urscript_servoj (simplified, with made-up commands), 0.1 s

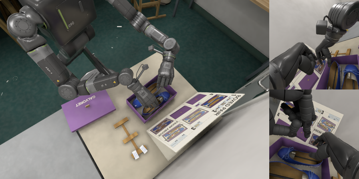R joints 40 12 -43 87 -2 -68 67, 615 -57 126, 33 23 -91, 92 -30 26, 20, tips 14 24 126, 16 73 128, 6 44 87, -10 40 66, -21 39 60. L joints 48 14 -31 68 91 -55 -58, 599 -6 204, 22 -57 -79, -29 74 -61, 0, tips 21 -44 80, 18 -48 125, 6 -44 74, -10 -40 66, -23 -39 60. Torso joints 351. Base. Camera 688 -354 902, -24 35 -91, 81 59 1
right: servoj([0.6967, 0.2047, -0.7455, 1.5201, -0.0416, -1.1829, 1.1740])
right: rq_move(203)
right: set_thumb([0.014, 0.024, 0.126])
right: set_index([0.016, 0.073, 0.128])
right: set_middle([0.006, 0.044, 0.087])
right: set_ring([-0.010, 0.040, 0.066])
right: set_little([-0.021, 0.039, 0.060])
left: servoj([0.8462, 0.2446, -0.5436, 1.1860, 1.5882, -0.9593, -1.0091])
left: rq_move(255)
left: set_thumb([0.021, -0.044, 0.080])
left: set_index([0.018, -0.048, 0.125])
left: set_middle([0.006, -0.044, 0.074])
left: set_ring([-0.010, -0.040, 0.066])
left: set_little([-0.023, -0.039, 0.060])
set_torso([0.351])
set_base([0.000, 0.000, 0.0000])

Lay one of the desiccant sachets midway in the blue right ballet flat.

right: rq_move(19)
right: set_thumb([0.015, -0.012, 0.123])
right: set_index([0.022, 0.103, 0.125])
right: set_middle([0.004, 0.101, 0.126])
right: set_little([-0.022, 0.039, 0.059])
left: set_middle([0.006, -0.043, 0.075])
left: set_little([-0.023, -0.039, 0.059])
set_base([0.000, 0.000, -0.0002])
